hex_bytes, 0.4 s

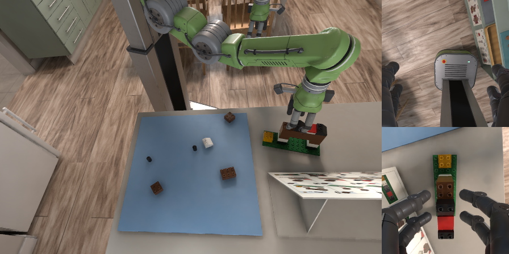R 257 561 375, -1 100 1, 28 0 96, 40, tips 19 -28 147, 18 28 147, -18 30 147, -18 -30 146. L 220 578 848, 0 100 0, -42 0 -91, 126, tips 18 74 147, 18 -74 147, -18 -74 147, -18 74 147. Base. Camera 1565, -11 83 55, 99 13 0

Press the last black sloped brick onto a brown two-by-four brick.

8157FF7FE8167F3800CAB8008648028007AB7FF8007AE80080084B801800800800800800800000800800800800800800800800800800800800800800800
